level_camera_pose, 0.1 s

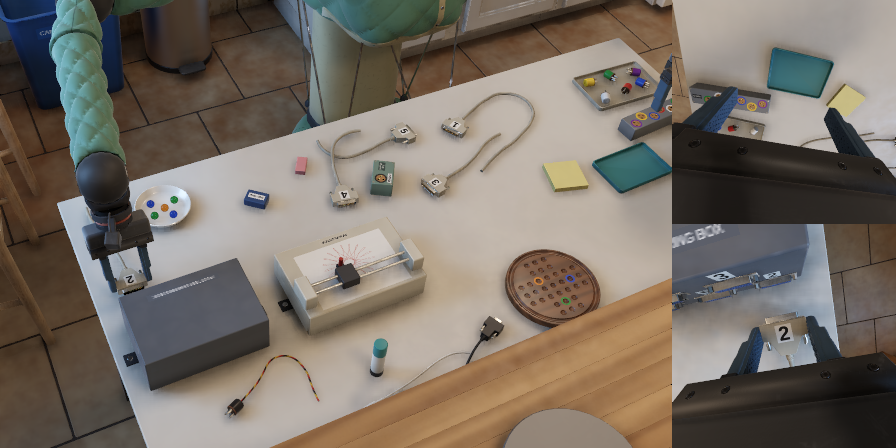R -313 1242 932, 14 94 -31, -90 -1 -44, 54. L 751 1082 1313, 0 100 0, -89 0 -46, 110. Camera 1283, 4 75 66, 100 -5 0
R422810483514594469410499456054 L688770578500600500411500454110

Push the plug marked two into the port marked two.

R423811481514594469410499456044
